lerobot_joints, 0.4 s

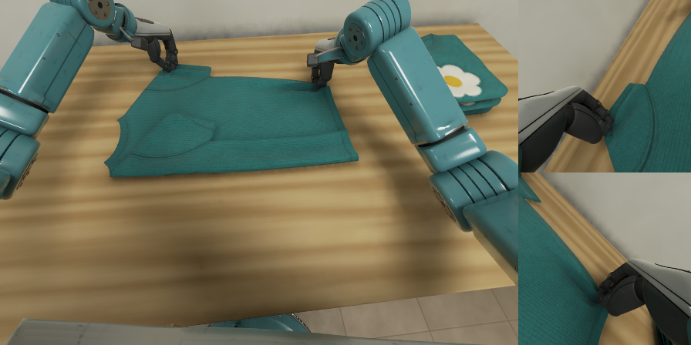R joints 68 14 -38 85 24 -84 27, 678 -118 815, 3 1 -100, 99 15 3, 0, tips 15 45 121, 22 55 125, 3 54 124. L joints 74 29 -37 67 50 -69 -2, 723 256 815, 4 -1 -100, -94 35 -4, 0, tips 15 -45 121, 22 -54 125, 5 -54 124. Torso joints 161. Base. Camera 201 3 1196, 51 2 -86, 5 -100 0
{"right_j1.pos": 67.7, "right_j2.pos": 14.4, "right_j3.pos": -37.6, "right_j4.pos": 84.6, "right_j5.pos": 24.2, "right_j6.pos": -84.1, "right_j7.pos": 27.3, "right_grip.pos": 0, "right_thumb_x.pos": 15.1, "right_thumb_y.pos": 44.7, "right_thumb_z.pos": 121.3, "right_index_x.pos": 21.9, "right_index_y.pos": 54.7, "right_index_z.pos": 124.6, "right_middle_x.pos": 3.4, "right_middle_y.pos": 53.8, "right_middle_z.pos": 123.6, "left_j1.pos": 74.3, "left_j2.pos": 29.3, "left_j3.pos": -37.0, "left_j4.pos": 67.4, "left_j5.pos": 50.4, "left_j6.pos": -68.9, "left_j7.pos": -2.1, "left_grip.pos": 0, "left_thumb_x.pos": 14.6, "left_thumb_y.pos": -44.9, "left_thumb_z.pos": 121.1, "left_index_x.pos": 21.8, "left_index_y.pos": -54.0, "left_index_z.pos": 124.7, "left_middle_x.pos": 4.6, "left_middle_y.pos": -54.0, "left_middle_z.pos": 124.2, "t1.pos": 161.2, "forward.pos": 0.0, "left.pos": 0.0, "turn_left.pos": 0.0}

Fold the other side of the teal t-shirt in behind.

{"right_j1.pos": 67.6, "right_j2.pos": 14.5, "right_j3.pos": -37.6, "right_j4.pos": 85.1, "right_j5.pos": 24.3, "right_j6.pos": -84.6, "right_j7.pos": 27.5, "right_grip.pos": 0, "right_thumb_x.pos": 20.1, "right_thumb_y.pos": 75.2, "right_thumb_z.pos": 103.8, "right_index_x.pos": 19.0, "right_index_y.pos": 29.6, "right_index_z.pos": 111.7, "right_middle_x.pos": 4.4, "right_middle_y.pos": 42.9, "right_middle_z.pos": 117.8, "left_j1.pos": 74.4, "left_j2.pos": 30.0, "left_j3.pos": -36.9, "left_j4.pos": 69.8, "left_j5.pos": 49.5, "left_j6.pos": -70.8, "left_j7.pos": 0.5, "left_grip.pos": 0, "left_thumb_x.pos": 20.6, "left_thumb_y.pos": -75.6, "left_thumb_z.pos": 103.8, "left_index_x.pos": 18.9, "left_index_y.pos": -29.5, "left_index_z.pos": 111.5, "left_middle_x.pos": 4.9, "left_middle_y.pos": -42.6, "left_middle_z.pos": 118.7, "t1.pos": 160.8, "forward.pos": 0.0, "left.pos": 0.0, "turn_left.pos": 0.0}
